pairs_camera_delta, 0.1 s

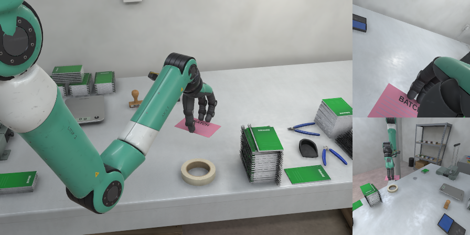R 68 11 1278, 3 85 52, 55 -45 71, 52, tips 21 21 153, 29 91 154, 6 94 154. Camera 857, -4 -86 -52

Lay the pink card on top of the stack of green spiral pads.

position x=+28 y=-8 z=-9 rotation rx=+0.2 ry=+8.4 rz=+4.5 grip=-15 thumb thumb_x=+0 thumb_y=+8 thumb_z=+0 index index_x=+0 index_y=-4 index_z=-1 middle middle_x=+0 middle_y=-3 middle_z=+0
